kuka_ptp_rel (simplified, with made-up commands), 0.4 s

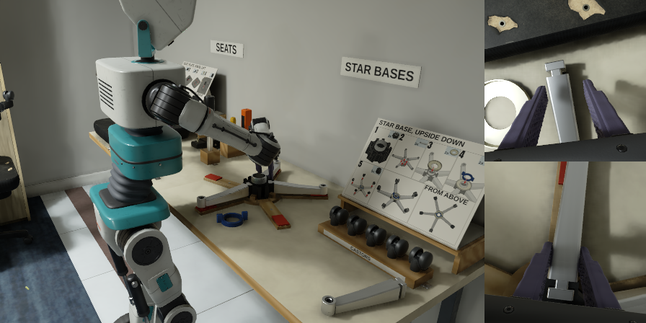R joints 59 12 -76 78 -130 70 25, 550 28 50, 30 24 -92, 62 -79 0, 37. L joints 31 89 -55 86 66 -66 -84, 349 680 78, 2 37 -93, 100 -3 1, 52. Torso joints 390. Base. Camera -334 -1238 692, 49 80 -35, 86 -51 1

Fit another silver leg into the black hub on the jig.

R: PTP_REL {A1 -0.43, A2 -0.09, A3 -0.32, A4 -0.48, A5 -0.57, A6 -0.54, A7 0.20}
R: GRIP(0.0)
